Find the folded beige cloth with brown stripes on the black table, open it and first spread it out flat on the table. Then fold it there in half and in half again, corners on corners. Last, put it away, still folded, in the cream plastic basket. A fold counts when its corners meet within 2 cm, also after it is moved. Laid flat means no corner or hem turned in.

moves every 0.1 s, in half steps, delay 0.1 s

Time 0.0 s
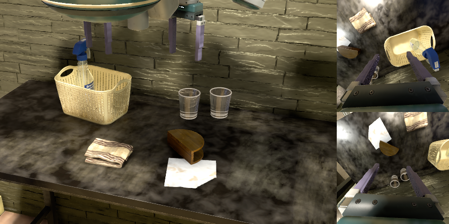C527 R514600528500600500425500566080e546545483 L449608563500600500425500567080e396539550

hold
R500506500 L500506500
R500520500e500518500 L500520500e500518500
R500536500e500536500 L500536500e500536500
R500548500e500548500 L500548500e500548500
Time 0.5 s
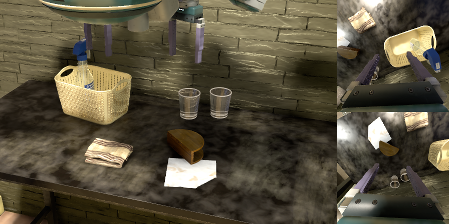C527 R514604528500600500425500566080e546548483 L449612563500600500425500566080e396543550

R500550500e500548500 L500550500e500550500
R500546500e500548500 L500546500e500548500
R500532500e502538500 L500532500e500536502
R500516500 L500516500
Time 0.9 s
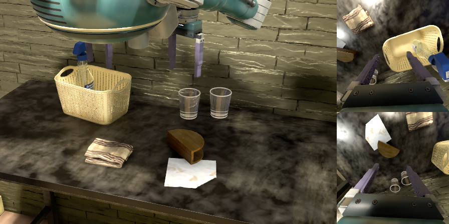C527 R514613528500600500425500566080e546558483 L449622563500600500425500566080e396552550

hold
hold
hold
hold
hold
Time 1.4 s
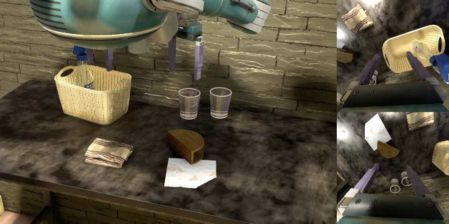C527 R514614528500600500425500566080e546558483 L449622563500600500425500567080e396553550

R499506496500498500460 L498504489500506498464
R497510491500498500460 L496510475500512498500
R494518487500496500460 L493516458501522496500
R495526481500494500500 L492522444499528494500
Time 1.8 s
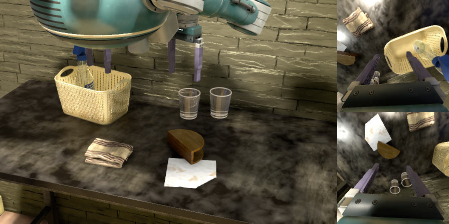C527 R514615527500600500425500566080e546559482 L449623559501600500429501571074e395551549

R492534474500492500460 L488524433499534492500
R491540470500490500460 L488528429497536491500
R490546468500488500468 L490530431497536491500
R490548466500488500500 L491534437499536492500
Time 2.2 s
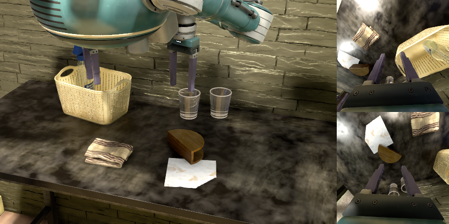C527 R512624521500600500420500560042e547564478 L446629544507600498451505587044e393544549

R489548461500488500500 L488542443501538492500
R489548461500488500500 L488550451501538492500
R488550463500488500500 L489556459503538492500
R488548465500488500500 L488560465503536492500
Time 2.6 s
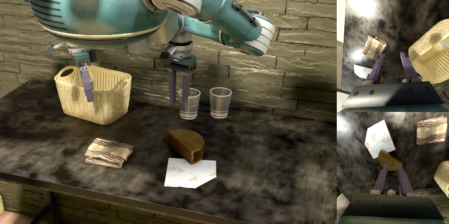C527 R509634513500600500415500553028e548569473 L444639534513599497477506597044e391550546

R490548464500488500500 L488562467503536492500
R490548464500488500500 L489560470505538495500
R490546466500490500500 L489562470505538495500
R490542468500490500500 L489562470503536492500
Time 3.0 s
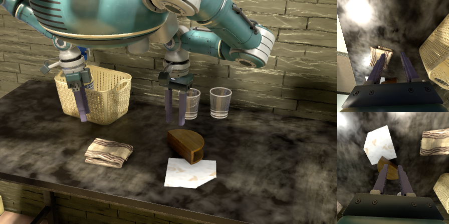C527 R507644506500600500411500546028e547574468 L441652527516599496503503600044e389559539

R492534474500492500500 L489558470503534492500
R494528479500494500500 L491552472503532494500
R497520485500496500500 L492540478503524496500
R498514489500496500500 L494526487502516498500
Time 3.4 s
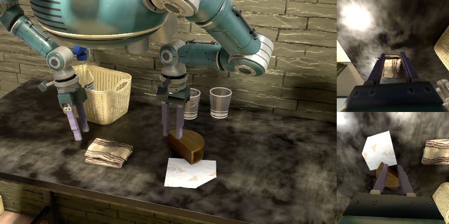C527 R506649501500600500409500541028e546576466 L440662522519598494524501597044e389564535

L497512493502508498500
R500502500
L498500500500500500500
hold
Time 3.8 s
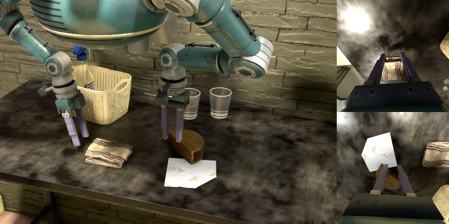C527 R506650501500600500408500540028e546577465 L439664520520598494529500596044e389566533

hold
L506516501
L514530501
L529530495
L541522489
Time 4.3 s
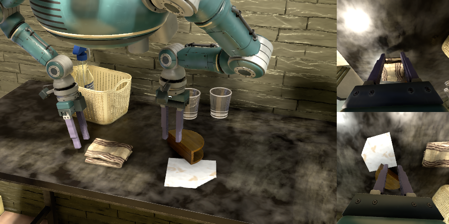C527 R506650501500600500408500540028e546577465 L440667520520598494529500596044e391569532

L547512486
L551504485
L553500485
L554498483
